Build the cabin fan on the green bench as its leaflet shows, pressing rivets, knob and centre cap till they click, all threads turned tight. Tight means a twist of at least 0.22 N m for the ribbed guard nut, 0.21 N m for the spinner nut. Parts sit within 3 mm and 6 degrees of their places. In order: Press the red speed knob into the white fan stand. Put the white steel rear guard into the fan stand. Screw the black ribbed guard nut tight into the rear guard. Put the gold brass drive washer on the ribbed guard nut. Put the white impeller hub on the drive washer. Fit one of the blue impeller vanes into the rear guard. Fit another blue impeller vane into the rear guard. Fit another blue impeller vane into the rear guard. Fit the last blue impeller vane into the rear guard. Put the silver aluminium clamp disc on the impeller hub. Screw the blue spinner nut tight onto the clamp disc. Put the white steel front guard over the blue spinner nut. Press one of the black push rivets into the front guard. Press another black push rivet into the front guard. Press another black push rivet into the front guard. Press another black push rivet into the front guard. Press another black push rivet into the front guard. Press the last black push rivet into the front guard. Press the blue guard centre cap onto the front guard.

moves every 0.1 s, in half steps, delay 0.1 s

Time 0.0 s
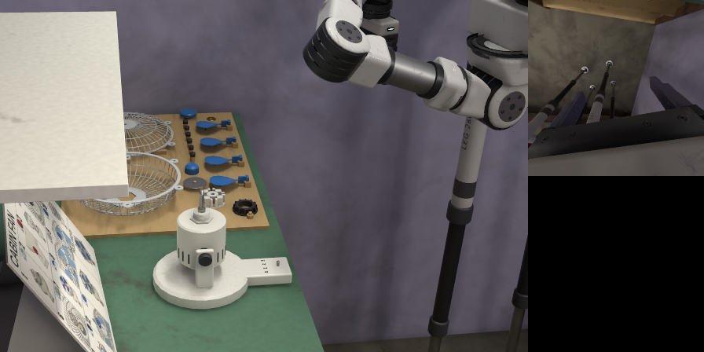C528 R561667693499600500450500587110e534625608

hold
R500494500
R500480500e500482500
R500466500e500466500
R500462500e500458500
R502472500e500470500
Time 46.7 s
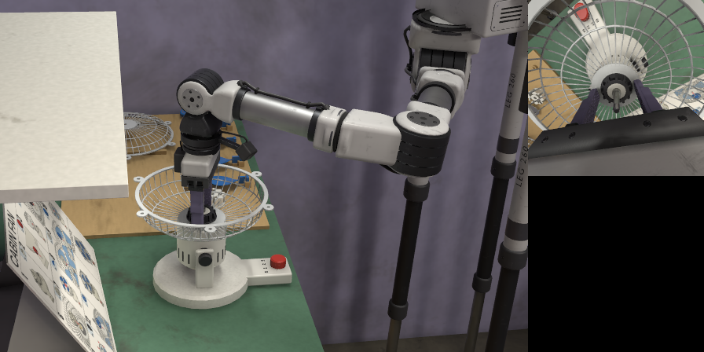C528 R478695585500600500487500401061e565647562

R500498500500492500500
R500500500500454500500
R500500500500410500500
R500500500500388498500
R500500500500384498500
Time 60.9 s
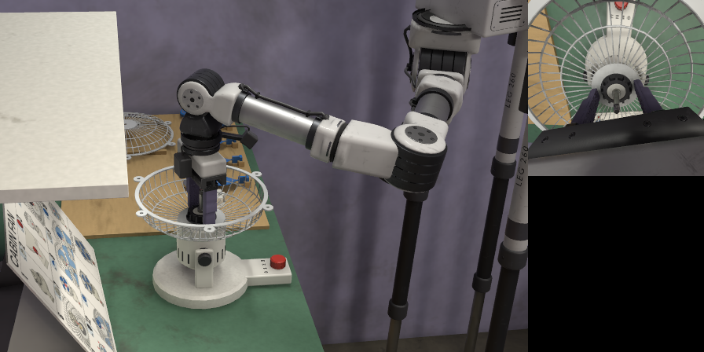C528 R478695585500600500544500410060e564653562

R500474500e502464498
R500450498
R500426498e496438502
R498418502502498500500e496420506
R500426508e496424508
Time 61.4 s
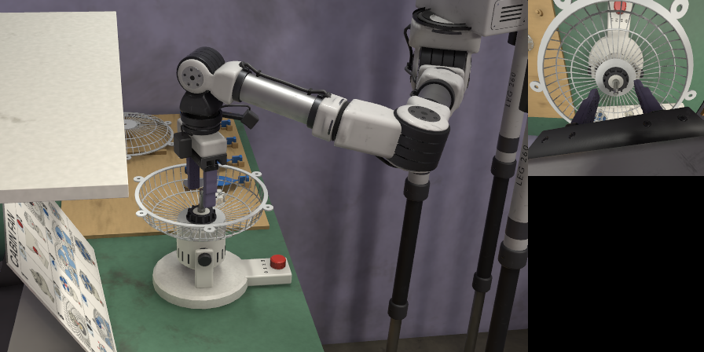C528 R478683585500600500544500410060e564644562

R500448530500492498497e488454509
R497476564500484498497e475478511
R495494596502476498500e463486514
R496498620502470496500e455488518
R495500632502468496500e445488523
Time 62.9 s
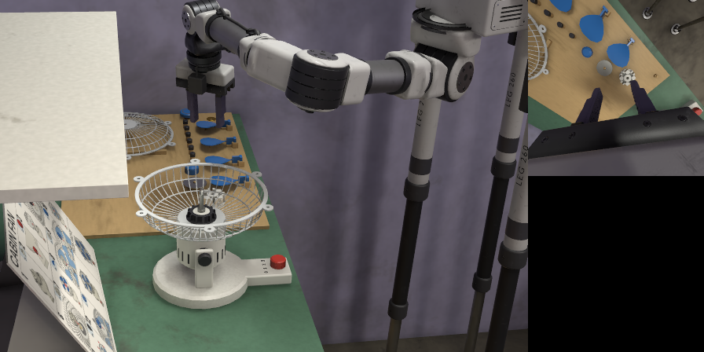C528 R476688669504600508593499463049e525631587

R493540630504466500500e436512581
R493540630504468500500e439514587
R493540630506468500500e445518589
R493542628506468500497e451520594
R493542628504468500500e457518598
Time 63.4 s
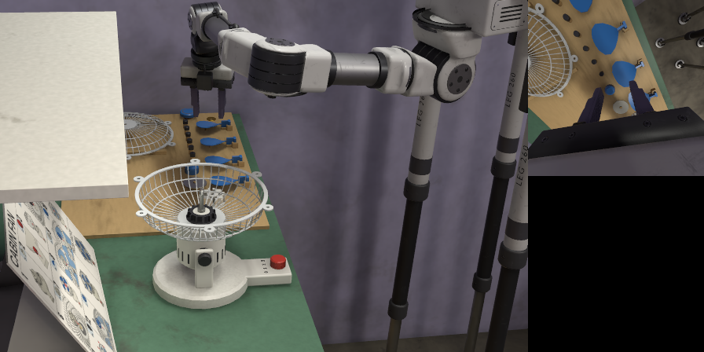C528 R474700706502599514600499494042e506636614

R493540628504468502500e463518602
R493540628504468502500e468524609
R491542628504468502496e476524611
R491542628504468502500e484526613
R492540624506468502500e492524612
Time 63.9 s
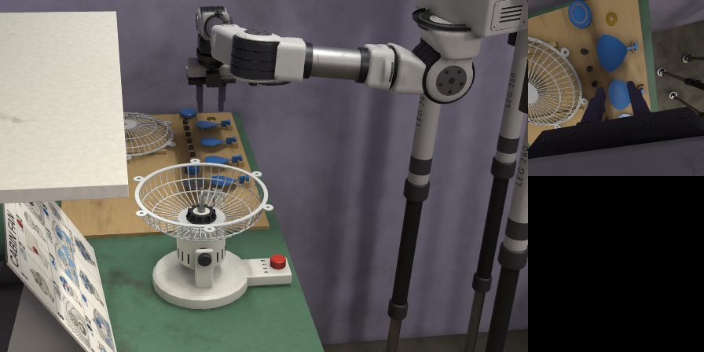C528 R473710740497599517597499523038e499641644

R492538620506468502500
R491536604504472504500
R494534584502478504500
R495532556502486502497
R495528526
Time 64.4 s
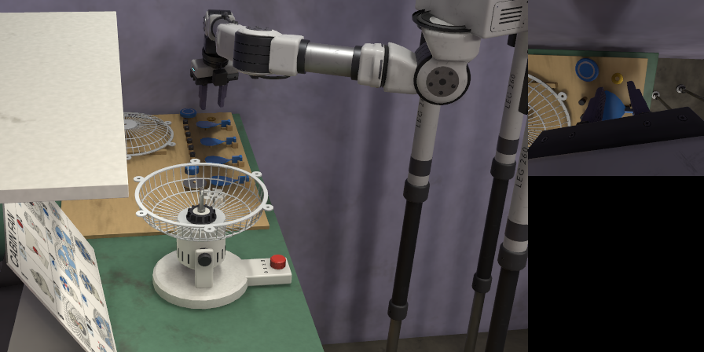C528 R472719765492598518590499543038e501649668

R496520506
hold
hold
R498500498
hold
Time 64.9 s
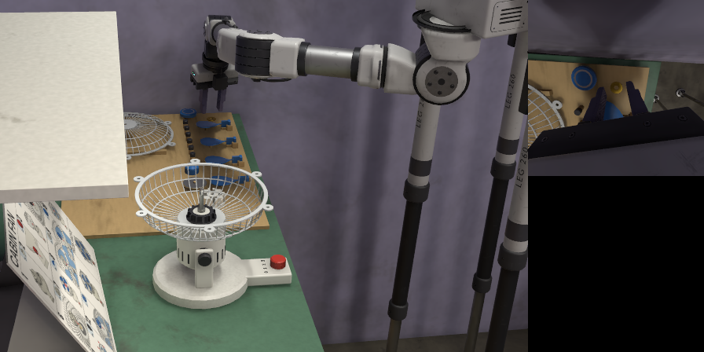C528 R472722766491598519590499544035e501650669

hold
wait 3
R500512504e502498508
R500524506500502502500
R500530504500504502500
R500524502
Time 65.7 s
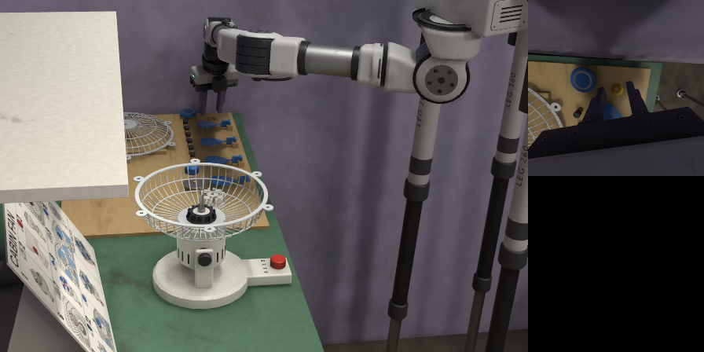C528 R471725766491598519590500543035e501651670

R498512500
R500504500
hold
R500504500500500500477
hold
hold
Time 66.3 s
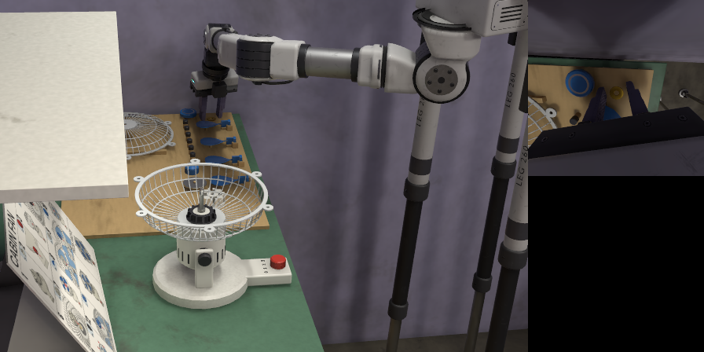C528 R471727766491598519591500542036e501652670

hold
hold
hold
R498502498
R498498498
R500492500
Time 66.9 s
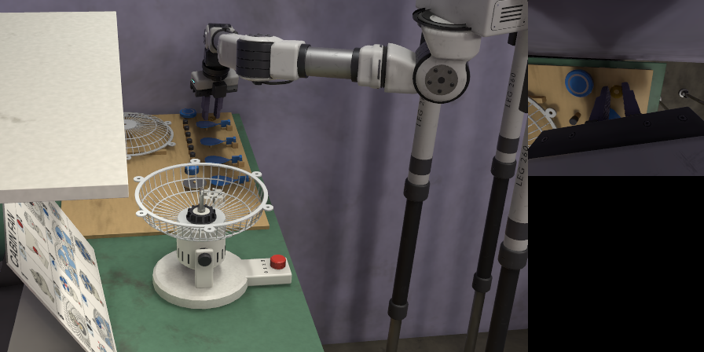C528 R471727766491598519591500542021e501652670

hold
hold
hold
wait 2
R500488500
R498480500
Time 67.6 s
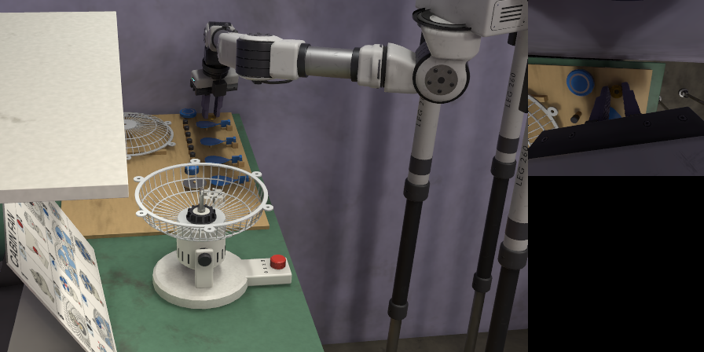C528 R471726766491598519591500542021e501652670

R498476500
R500482500
R500490500
R500496500
hold
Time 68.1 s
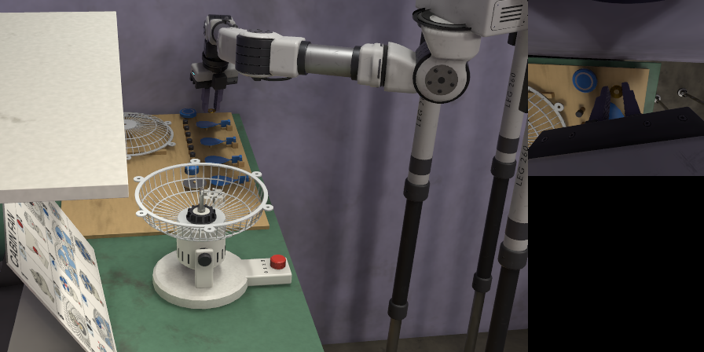C528 R471722767491598519591500542021e501650670

hold
R500484498
R500470494e496478492
R499460474
R501462448
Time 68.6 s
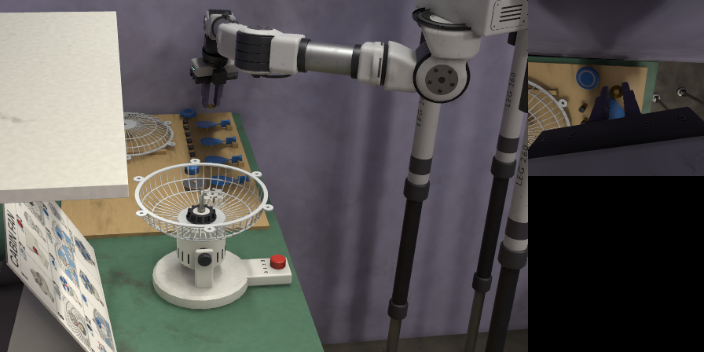C528 R471717766491598519591500542021e501648669

R502462416
R505464392e494466392
R504462380e502462378
R506462376500500498500e510468378
R504464376e518474383
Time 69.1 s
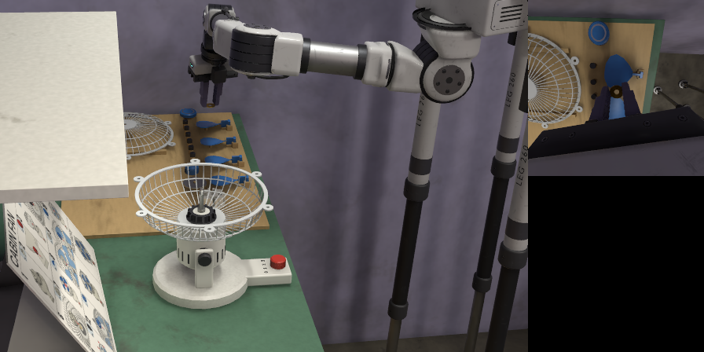C528 R472708741490598519591501542021e499640646

R504464376e528474381
R506464376e536476386
R504462378e544478388
R504462378e549482394
R504462376e557484397
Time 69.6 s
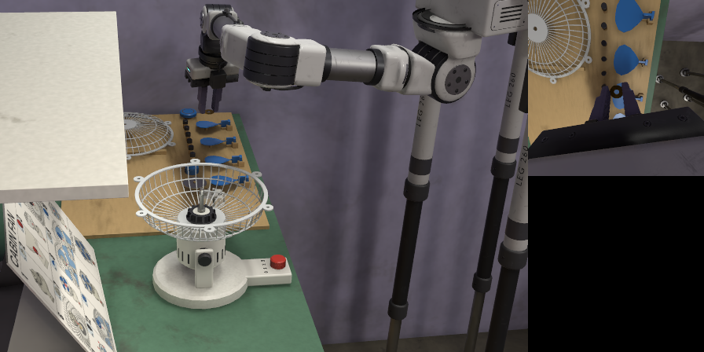C528 R473697705490598519591501542021e509632609

R504464376e565482401
R504464376500500498500e571484407
R504464378e572490416
R504464376e578492420
R504464376e582492426
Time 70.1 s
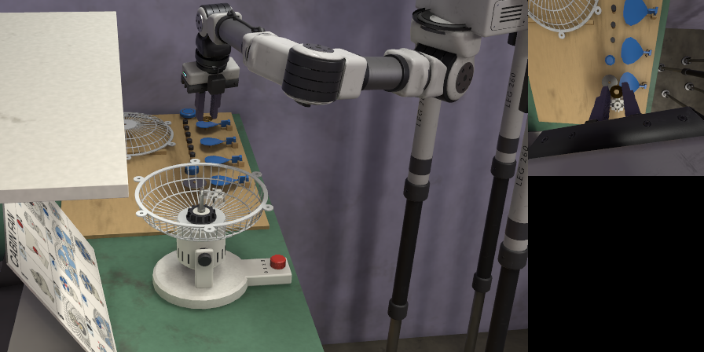C528 R474689676491598519591500542021e524629589

R506464376e581498434
R506464378e581498442
R504466378e579500450
R504466376e574504458
R504470376e572504464
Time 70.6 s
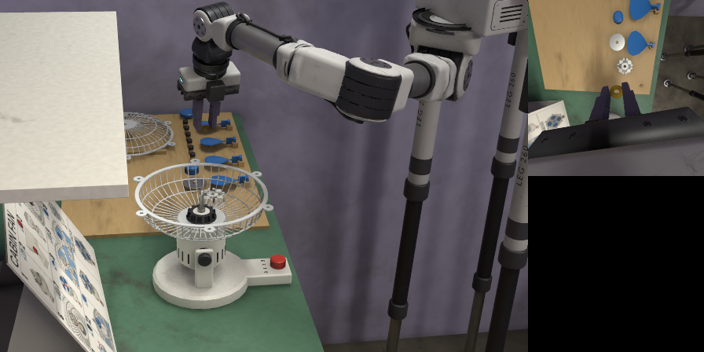C528 R475680644491598519591500542021e545629573

R506476374e572504468
R504482374e563508473
R506490374e559512477
R506496374e551512483
R504500378e545510486
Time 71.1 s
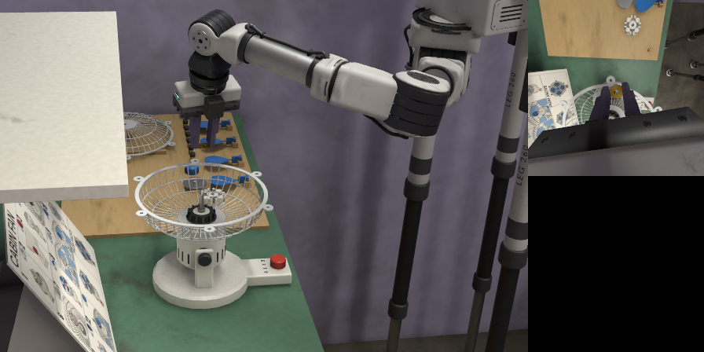C528 R477674611491598519591500542021e562631564

R504502388e535510490
R505506408e522508493
R503510432
R502514460500500500500
R501518484
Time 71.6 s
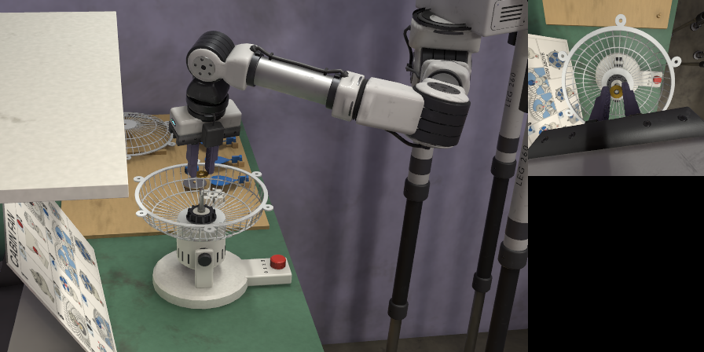C528 R478676587491598519591500542021e571634561

hold
R500506500
R500500500
hold
hold
R500510500
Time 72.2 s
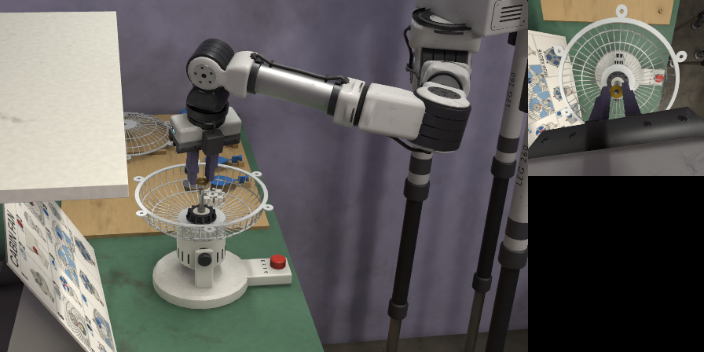C528 R478678586491598519591500542021e571636561

R500520500
R500528500
R500530500
R502536500e504510498
R502542500
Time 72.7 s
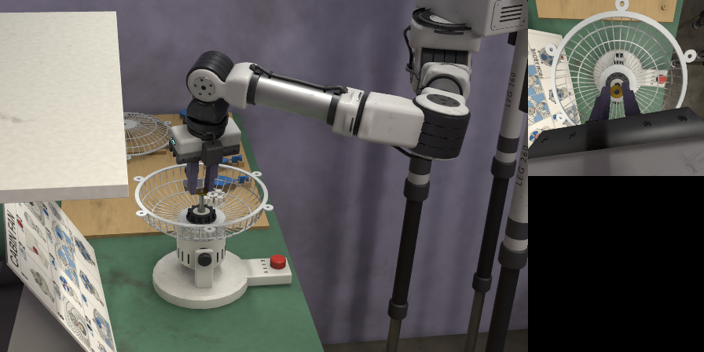C528 R478685586491598519591500542021e571639561

R500538500
R500528500
R500514500
hold
hold
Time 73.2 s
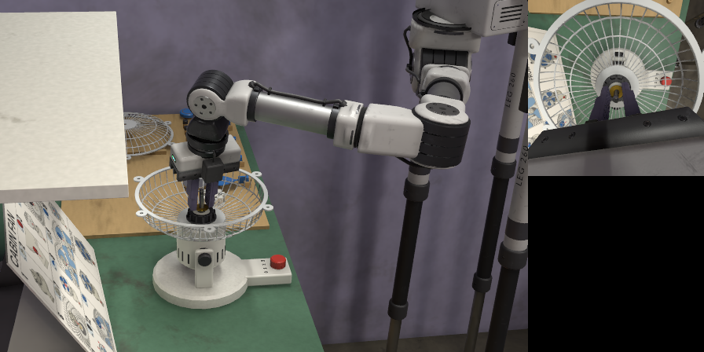C528 R478691586491598519591500542021e572642561

R500500500500500500513
hold
hold
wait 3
R500498500
R500484500
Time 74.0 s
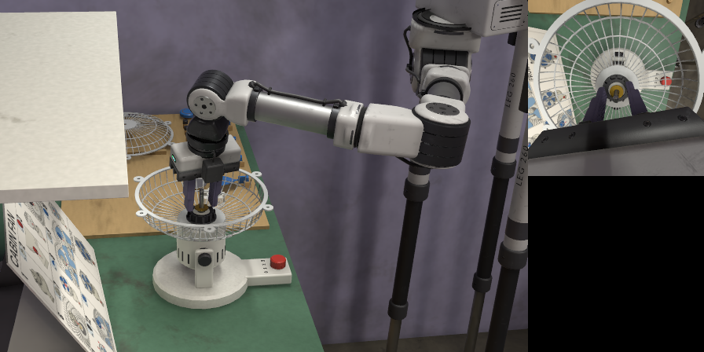C528 R478691586491598519591500542034e572642561

R500464500
R500440500
R500428500e494458506
R499438512
R500458530498502500506
